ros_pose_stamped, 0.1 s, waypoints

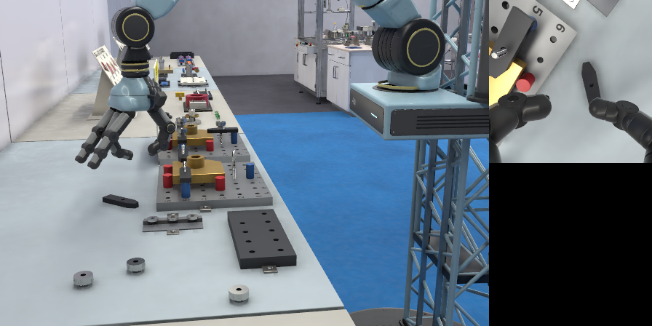R 706 194 111, 0 0 -100, 80 61 0, 39, tips 0 -32 158, 30 124 157, 0 30 160, -30 124 157. Base. Camera 522 1415 427, -4 -96 -27, -100 4 -1
pose: {position: {x: 0.7056, y: 0.1936, z: 0.1113}, orientation: {x: -0.444, y: -0.896, z: 0.000, w: 0.001}}
gripper: {position: 0.0386}
thumb: {thumb_x: 0.0000, thumb_y: -0.0322, thumb_z: 0.1578}
index: {index_x: 0.0303, index_y: 0.1240, index_z: 0.1574}
middle: {middle_x: 0.0000, middle_y: 0.0297, middle_z: 0.1602}
ring: {ring_x: -0.0303, ring_y: 0.1241, ring_z: 0.1574}
base: {forward: 0.0000, left: 0.0000, turn_left: 0.000}

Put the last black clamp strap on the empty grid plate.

pose: {position: {x: 0.7428, y: 0.1999, z: 0.0772}, orientation: {x: -0.339, y: -0.941, z: -0.003, w: -0.002}}
gripper: {position: 0.0393}
thumb: {thumb_x: 0.0000, thumb_y: -0.0324, thumb_z: 0.1576}
index: {index_x: 0.0303, index_y: 0.1236, index_z: 0.1578}
middle: {middle_x: 0.0000, middle_y: 0.0297, middle_z: 0.1599}
ring: {ring_x: -0.0303, ring_y: 0.1240, ring_z: 0.1576}
base: {forward: -0.0001, left: 0.0000, turn_left: 0.000}
